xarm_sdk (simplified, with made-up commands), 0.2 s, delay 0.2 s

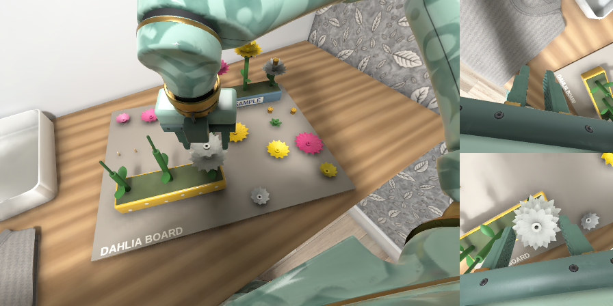R 428 -82 939, 16 -7 -99, -41 -91 0, 63. L 380 343 1031, 0 0 -100, 61 -79 0, 21. Base. Head -24 54. Camera 195 -30 1226, 54 -24 -81, -41 -91 0
right.set_servo_cartesian([427.6, -82.4, 939.0, 180.0, -9.9, -24.1])
right.set_gripper_position(485)
left.set_servo_cartesian([380.1, 342.6, 1030.8, 179.9, -0.1, 37.4])
left.set_gripper_position(165)
base.move(0.0, 0.0, 0.0)
head.move(-24.0, 54.0)

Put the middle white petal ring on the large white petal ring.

right.set_servo_cartesian([427.4, -82.6, 914.8, 180.0, -9.9, -23.7])
right.set_gripper_position(465)
left.set_servo_cartesian([380.1, 342.5, 1030.8, 179.9, -0.1, 37.4])
base.move(0.1, 0.1, 0.0)
head.move(-23.8, 53.9)
